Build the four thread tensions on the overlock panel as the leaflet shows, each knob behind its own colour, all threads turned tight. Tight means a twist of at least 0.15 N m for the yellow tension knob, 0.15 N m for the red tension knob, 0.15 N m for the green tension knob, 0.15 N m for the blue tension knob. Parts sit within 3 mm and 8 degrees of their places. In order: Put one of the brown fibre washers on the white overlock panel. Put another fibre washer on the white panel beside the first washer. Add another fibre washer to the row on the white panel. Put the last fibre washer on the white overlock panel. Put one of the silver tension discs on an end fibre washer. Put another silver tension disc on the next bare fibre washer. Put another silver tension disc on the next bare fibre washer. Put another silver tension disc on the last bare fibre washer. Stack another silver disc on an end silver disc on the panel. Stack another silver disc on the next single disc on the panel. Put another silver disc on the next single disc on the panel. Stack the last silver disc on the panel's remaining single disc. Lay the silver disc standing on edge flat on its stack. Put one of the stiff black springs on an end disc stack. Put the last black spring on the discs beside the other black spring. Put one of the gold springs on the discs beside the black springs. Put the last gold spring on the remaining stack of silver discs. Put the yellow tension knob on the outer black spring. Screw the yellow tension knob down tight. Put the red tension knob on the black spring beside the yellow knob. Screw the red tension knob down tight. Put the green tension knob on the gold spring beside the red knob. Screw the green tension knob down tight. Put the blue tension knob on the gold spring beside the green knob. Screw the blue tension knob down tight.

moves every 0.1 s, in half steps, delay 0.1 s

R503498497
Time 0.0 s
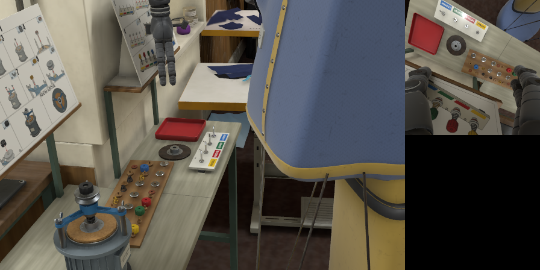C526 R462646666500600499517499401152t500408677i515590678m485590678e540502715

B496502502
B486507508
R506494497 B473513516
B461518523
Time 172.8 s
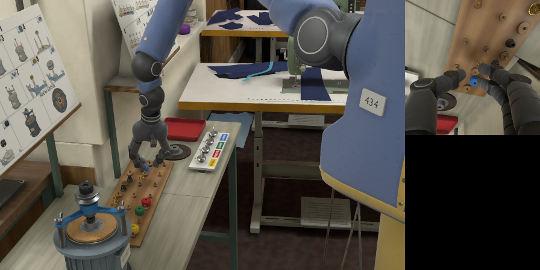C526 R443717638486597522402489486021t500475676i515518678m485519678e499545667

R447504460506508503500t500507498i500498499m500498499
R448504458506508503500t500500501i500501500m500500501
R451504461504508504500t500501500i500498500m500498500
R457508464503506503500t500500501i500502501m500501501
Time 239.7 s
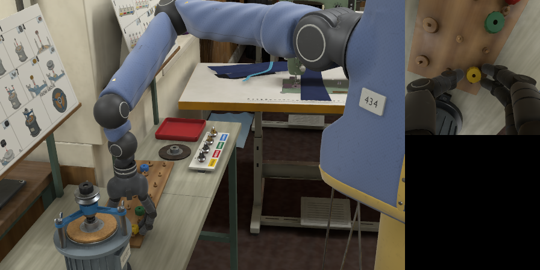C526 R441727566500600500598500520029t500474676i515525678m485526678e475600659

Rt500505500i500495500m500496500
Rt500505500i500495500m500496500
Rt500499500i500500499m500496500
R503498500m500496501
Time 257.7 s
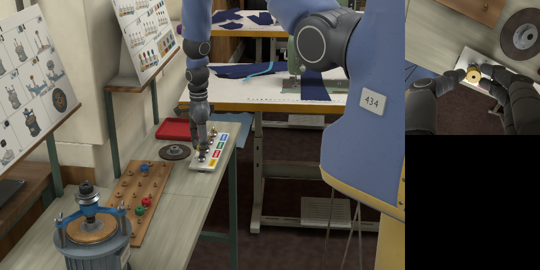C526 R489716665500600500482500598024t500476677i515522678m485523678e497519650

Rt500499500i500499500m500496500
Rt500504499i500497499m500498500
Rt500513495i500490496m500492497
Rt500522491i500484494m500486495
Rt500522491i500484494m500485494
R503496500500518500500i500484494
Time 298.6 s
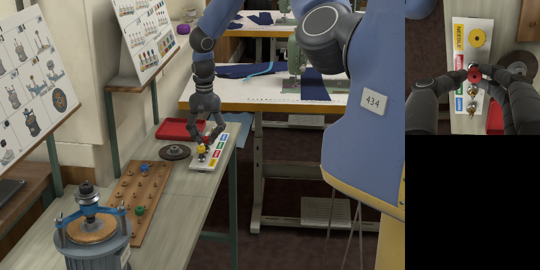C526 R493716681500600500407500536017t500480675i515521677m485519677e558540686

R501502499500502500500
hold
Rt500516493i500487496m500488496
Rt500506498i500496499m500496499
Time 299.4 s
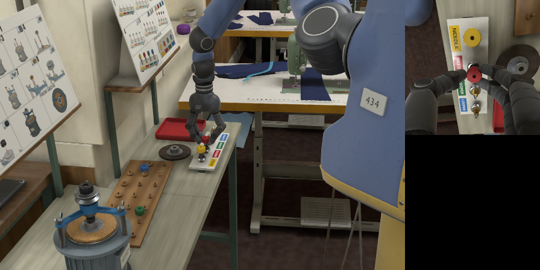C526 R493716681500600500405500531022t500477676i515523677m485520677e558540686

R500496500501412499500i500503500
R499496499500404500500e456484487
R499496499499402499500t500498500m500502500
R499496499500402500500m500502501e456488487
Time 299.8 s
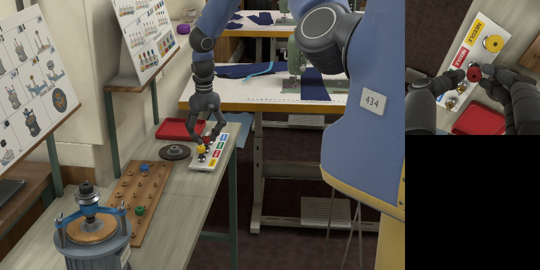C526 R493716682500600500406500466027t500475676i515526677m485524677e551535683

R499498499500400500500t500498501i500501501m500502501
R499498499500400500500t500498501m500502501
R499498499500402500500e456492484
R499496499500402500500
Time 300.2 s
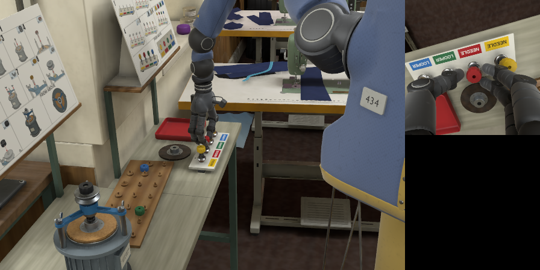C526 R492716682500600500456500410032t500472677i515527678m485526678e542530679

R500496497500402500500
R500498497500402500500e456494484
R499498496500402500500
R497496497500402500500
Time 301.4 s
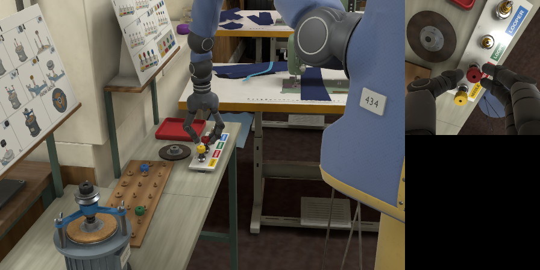C526 R491716681500600500597500525032t500472677i515527678m485526678e517522665

R503498497500402500500e462508484
R503498497500400500500
R503498500500400500500
R504498499499404499500e466510485
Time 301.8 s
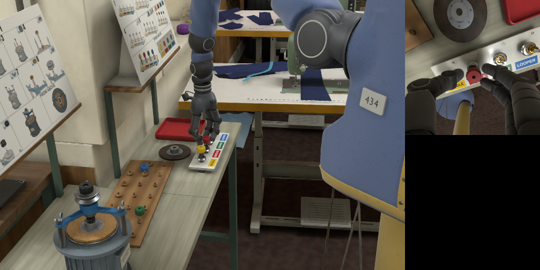C526 R492716681500600500552500585032t500472677i515527678m485526678e509521660

R501496499500436500500
R501496499500476500500
R503496500500496500500
Rt500503500i500497500m500498500
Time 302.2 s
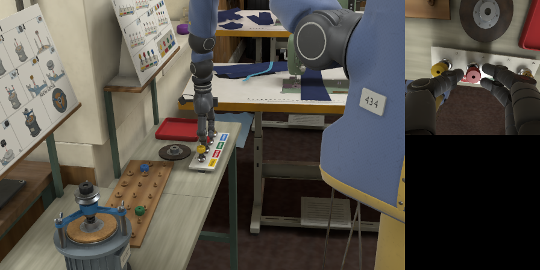C526 R492716681500600500516500599032t500472677i515527678m485526678e505521657

R501498499t500505500i500495500m500495500
Rt500505500i500495500
Rt500505500i500495500m500495500
Rt500501500i500495500m500495500
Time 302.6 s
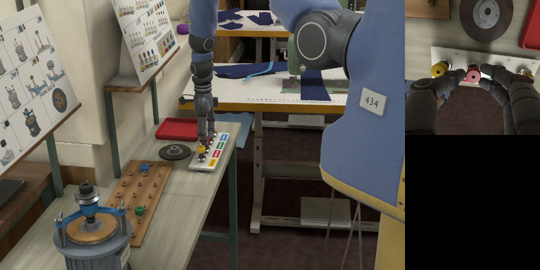C526 R492716681500600500516500599023t500477677i515522678m485522678e505521657

Ri500495500m500495500
Rt500504498i500498499m500498499
Rt500514495i500492497m500492497
Rt500523491i500486494m500486494
Rt500525489i500482493m500483493
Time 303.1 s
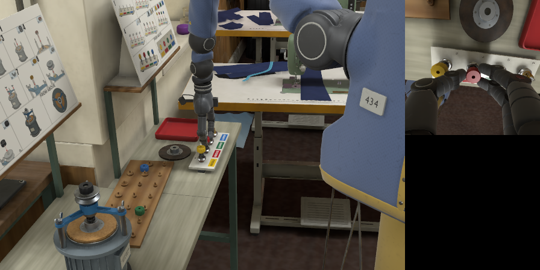C526 R492716681500600500516500599019t500478676i515520678m485520678e505521657

R500496500500502500500m500482493
R500496500500534500500
R500496500501574501500
R500496500501592501500
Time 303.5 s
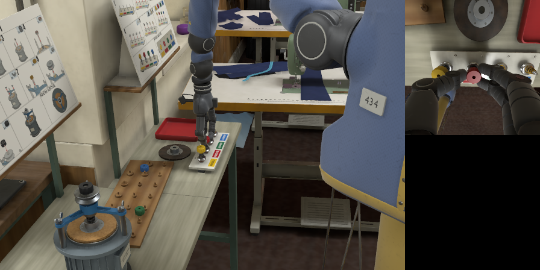C526 R492716681500600500543500590018t500479676i515519678m485519678e507521659

R500496500499596501500e532510527
R500496500499596501500
R501496501501598501500
R500496500501598501500e531514526
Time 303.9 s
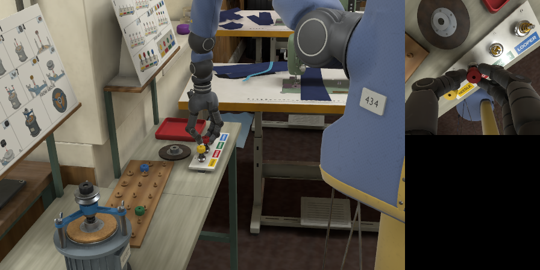C526 R491716681500600500589500546018t500479676i515519678m485519678e513521662

R500496500500596500500
R500496500500596500500
R501496499500596500500e534516526
R501496499501598501500
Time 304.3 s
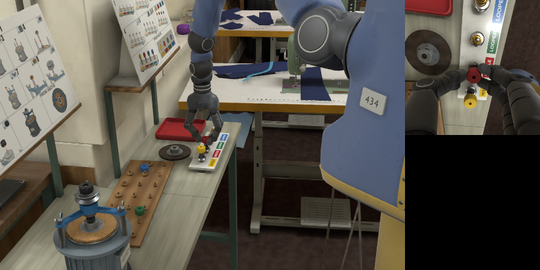C526 R491716681500600500596500473018t500479676i515519678m485519678e520522667

R501496499501598501500
R501496499500596500500
R501496499500598500500e534522526
R501496499501598501500
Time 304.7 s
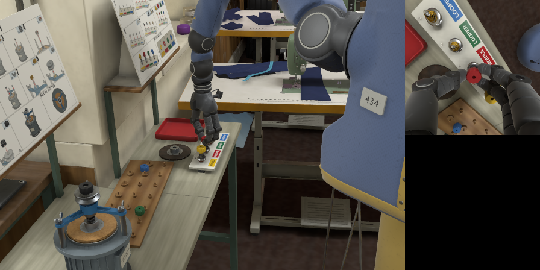C526 R492716682500600500552500415018t500479676i515519678m485519678e529524672

R501496499501596501500
R501496499500596500500
R501496499500598500500e534526523
R501496499500598500500
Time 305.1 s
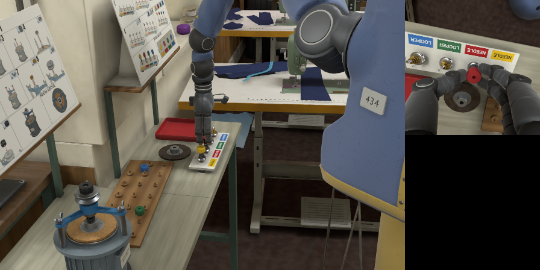C526 R492716682500600500470499404018t500479676i515519678m485519678e540529678

R501496499500596500500
R501496499503596500500e529528522
R501496499503596500500
R501496499500596500500
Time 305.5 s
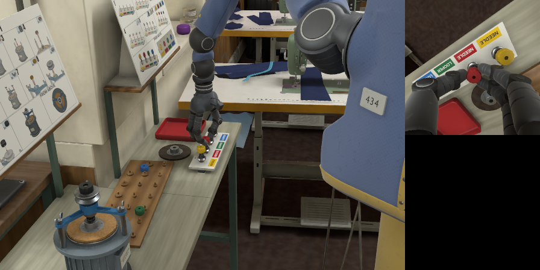C526 R492716682499600500414500449017t500479676i515519678m485519678e549533682

R501496499500598500500
R501496499501598499500e529534519
R501496499501598499500
R500496500500578500500
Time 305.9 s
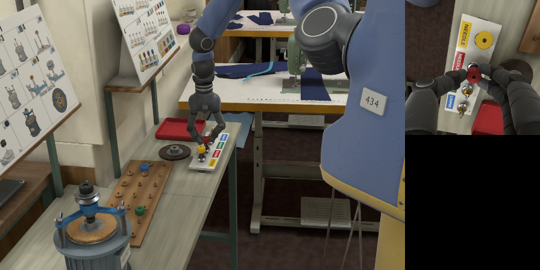C526 R492716681500600500403500522018t500479676i515519678m485519678e557539685

R500496500500538500500
R500496500501510499500
hold
hold
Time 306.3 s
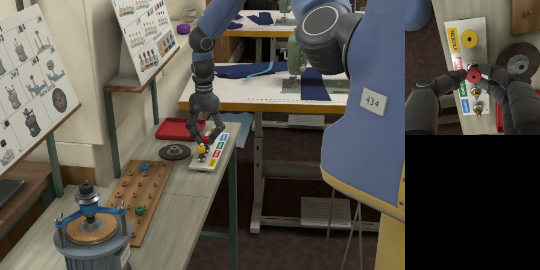C526 R492716681500600500408500539017t500479676i515519678m485519678e558540686

Rt500513495i500490496m500490496
R501496501500496500500t500501500i500499500m500499500
R501496501500482500500t500499500i500501500m500501500
R501498501500466500500t500498500i500502500m500503500
R501498501501438499500t500497500i500503500m500504500
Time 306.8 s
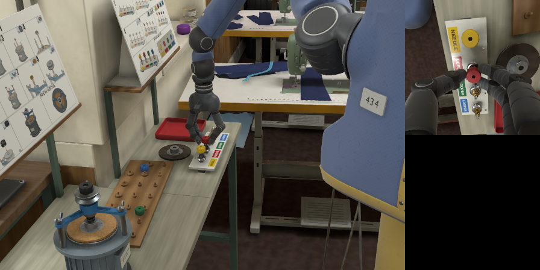C526 R492716681500600500405500531021t500477677i515521678m485520678e557539686

R501498501501412499500t500495500i500505500m500506500
R499498499500402500500i500505500e459484487
R499496499500400500500
R499496499500400500500i500501500
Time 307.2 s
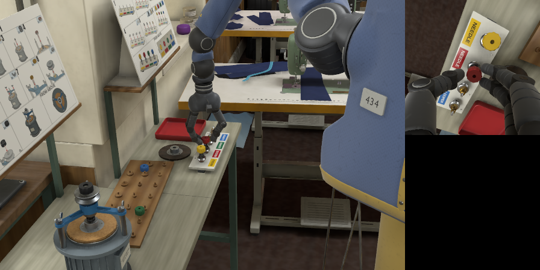C526 R492716682500600500406500466032t500472677i515527678m485526678e549534682

R499496499500402500500e455488485
R499496499500402500500
R499498499500402500500
R500498497500400500500e456492484
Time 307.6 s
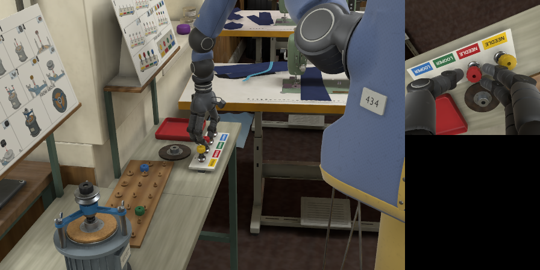C526 R492716682500600500447500415033t500472677i515527678m485527678e543530679

R500496497500402500500
R499496496500402500500
R499498496500400500500e456496484
R499498499500400500500
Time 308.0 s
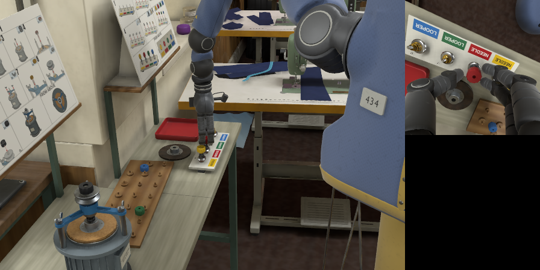C526 R492716682500600500530500405033t500472677i515527678m485527678e532526673

R499496499500402500500
R499496496500402500500
R500498494500402500500e462500484
R501498496500402500500
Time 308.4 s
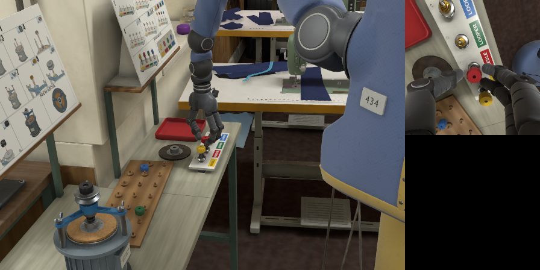C526 R491716682500600500583500444033t500472677i515527678m485527678e525523669

R501496496500402500500
R503496497500400500500
R503498497500402500500e463504485
R501498499500402500500
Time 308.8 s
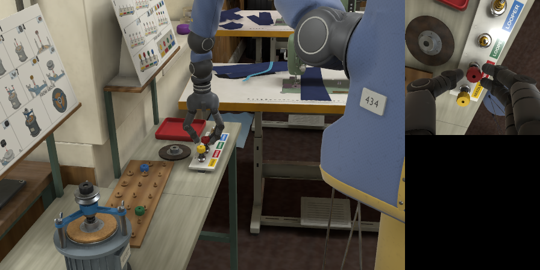C526 R492716681500600500599500517033t500472677i515527678m485527678e516522664

R501498499500402500500
R503498497500402500500
R503496497500402500500e465508484
R504496499499404499500
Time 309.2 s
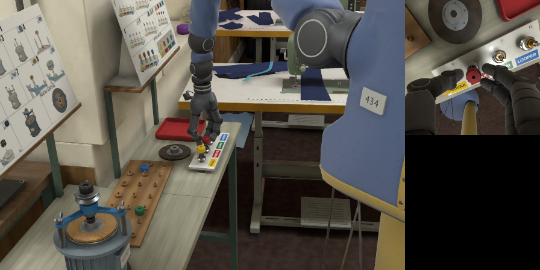C526 R492716681500600501552500585033t500472677i515527678m485527678e507521659

R503496500499434499500
hold
R501498499
Rt500503500i500497500m500498500
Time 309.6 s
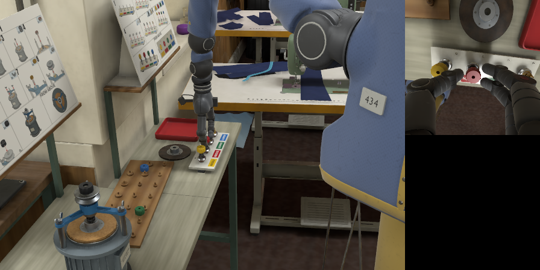C526 R492716681500600500516500599033t500472677i515527678m485527678e504521657

Rt500506500i500494500m500495500
hold
Rt500505500i500494500m500495500
Rt500500499i500494500m500495500
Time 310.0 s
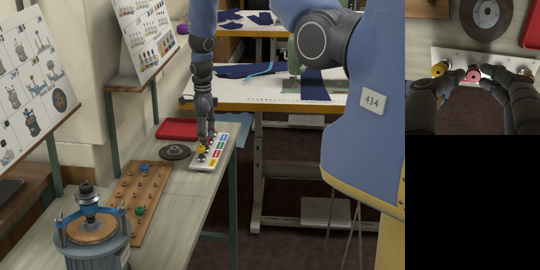C526 R492716681500600500517500599024t500476677i515522678m485523678e504521657

Ri500498500m500495500
Rt500505499i500497499m500498500
Rt500515495i500491496m500493497
Rt500520493i500487495m500489495
Rm500488495
